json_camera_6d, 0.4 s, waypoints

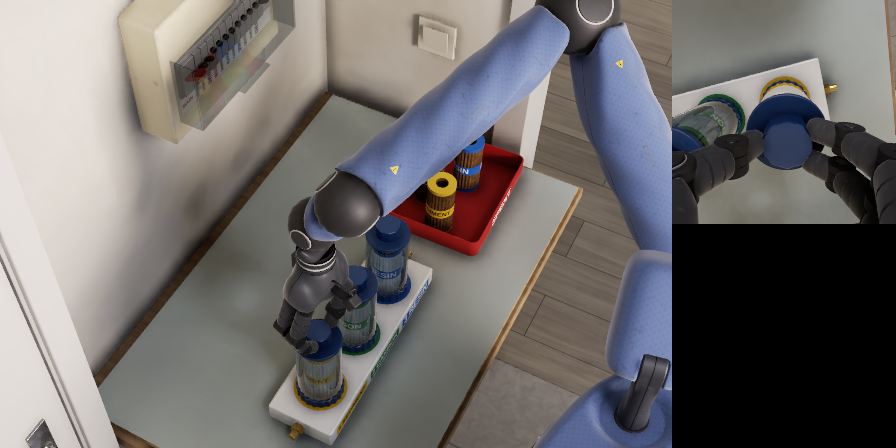R -28 167 1663, 1 64 77, -73 53 -43, 32, tips 0 -27 176, 15 28 177, -15 27 177. Camera 2472, -1 -63 -77
{"arm": {"position": [-0.028, 0.167, 1.663], "rotation": [0.685, 0.559, -0.467, -0.728, 0.532, -0.432], "gripper": 0.032, "thumb": [0.000, -0.027, 0.176], "index": [0.015, 0.028, 0.177], "middle": [-0.015, 0.027, 0.177]}}

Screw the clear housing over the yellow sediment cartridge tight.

{"arm": {"position": [-0.027, 0.167, 1.663], "rotation": [0.484, 0.677, -0.554, -0.875, 0.378, -0.302], "gripper": 0.017, "thumb": [0.000, 0.001, 0.165], "index": [0.015, 0.006, 0.170], "middle": [-0.015, 0.005, 0.170]}}
